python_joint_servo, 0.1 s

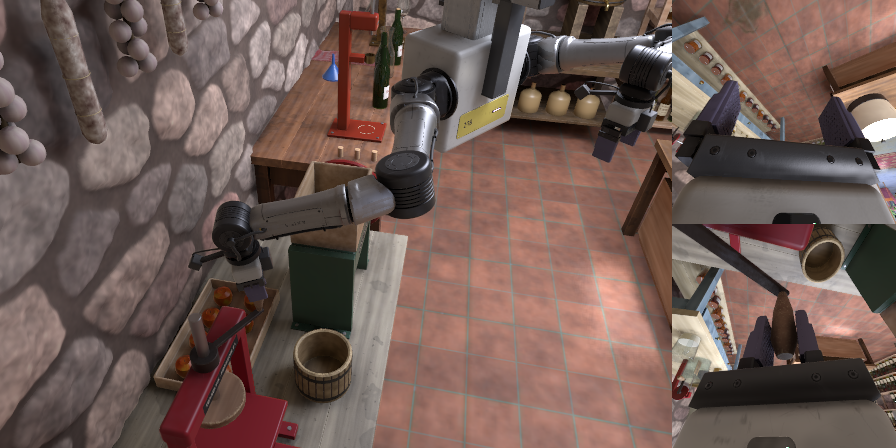R joints 97 44 99 85 82 86 -9, 127 -762 1196, 7 14 -99, -87 48 0, 28. L joints 108 12 -85 95 109 -97 86, 447 -37 1410, 0 0 -100, 0 100 0, 94. Torso joints 554. Base. Camera 800 -1118 1982, -59 50 -64, 64 77 1
right.servo_j([1.686, 0.768, 1.723, 1.488, 1.440, 1.502, -0.157])
right.gripper.move(0.028)
left.servo_j([1.891, 0.209, -1.476, 1.666, 1.901, -1.697, 1.494])
left.gripper.move(0.094)
torso.move(0.554)
base.move(0.000, 0.000, 0.000)

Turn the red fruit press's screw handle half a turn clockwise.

right.servo_j([1.706, 0.755, 1.737, 1.466, 1.450, 1.537, 0.037])
right.gripper.move(0.023)
